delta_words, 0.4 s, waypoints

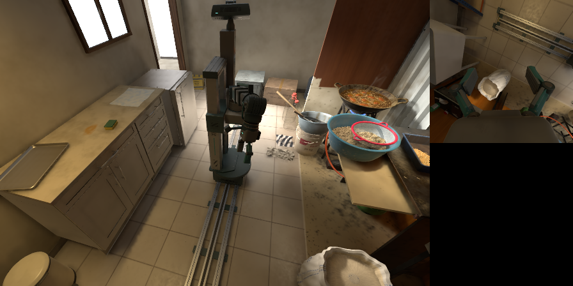R 93 604 587, -21 93 -31, -17 28 94, 93. Base. Camera 1053, -3 66 75, 100 5 0

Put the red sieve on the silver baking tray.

R right 117 down 21 away 73 ccw 10 tipright 4 close 4
